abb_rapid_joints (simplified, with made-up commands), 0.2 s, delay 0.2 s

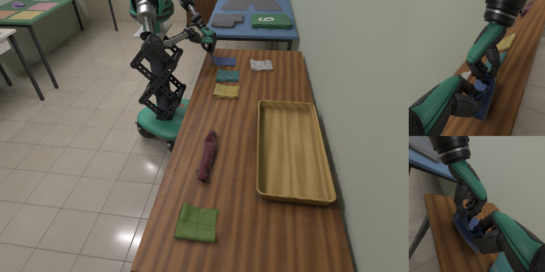R joints 28 60 -63 134 12 -43 45, 362 -61 871, 20 16 -97, 75 60 26, 0, tips 16 45 122, 22 56 126, 5 55 123, -12 50 122, -28 53 109. L joints 31 49 -68 131 8 -53 47, 362 11 871, 20 -15 -97, -77 59 -25, 0, tips 16 -45 123, 21 -57 126, 4 -55 124, -12 -51 122, -28 -53 110. Torso joints 302. Base. Camera 607 -1835 1680, -13 74 -66, 99 14 -3
T_ROB_R: MoveAbsJ [27.7,60.0,-63.4,133.9,12.1,-43.2,44.6], v10, fine, tool0;
T_ROB_R: g_MoveTo 0.0;
T_ROB_R: Set_thumb [15.6,45.4,121.9];
T_ROB_R: Set_index [22.3,56.2,126.0];
T_ROB_R: Set_middle [4.6,54.6,123.5];
T_ROB_R: Set_ring [-12.3,50.3,121.8];
T_ROB_R: Set_little [-27.8,53.0,109.1];
T_ROB_L: MoveAbsJ [30.8,48.7,-67.5,131.2,7.9,-52.8,46.5], v10, fine, tool0;
T_ROB_L: g_MoveTo 0.0;
T_ROB_L: Set_thumb [15.8,-45.2,122.5];
T_ROB_L: Set_index [20.8,-57.1,126.2];
T_ROB_L: Set_middle [4.0,-55.0,124.4];
T_ROB_L: Set_ring [-12.4,-50.7,122.0];
T_ROB_L: Set_little [-27.7,-52.6,109.5];
Set_torso [301.7];
Set_base [0.0,0.0,0.0];

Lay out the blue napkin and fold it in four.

T_ROB_R: MoveAbsJ [35.1,56.9,-63.3,129.4,23.6,-46.1,38.3], v150, fine, tool0;
T_ROB_R: Set_thumb [17.3,59.3,115.7];
T_ROB_R: Set_index [20.3,42.3,120.6];
T_ROB_R: Set_middle [4.7,51.8,122.3];
T_ROB_R: Set_ring [-12.3,50.7,121.8];
T_ROB_R: Set_little [-27.7,53.0,109.1];
T_ROB_L: MoveAbsJ [36.8,46.3,-66.2,126.9,17.5,-54.4,41.8], v150, fine, tool0;
T_ROB_L: Set_thumb [17.9,-61.5,115.0];
T_ROB_L: Set_index [19.8,-42.4,120.4];
T_ROB_L: Set_middle [4.1,-50.5,122.4];
T_ROB_L: Set_ring [-12.4,-49.7,122.0];
T_ROB_L: Set_little [-27.8,-51.6,109.5];
Set_base [0.0,0.2,0.0];
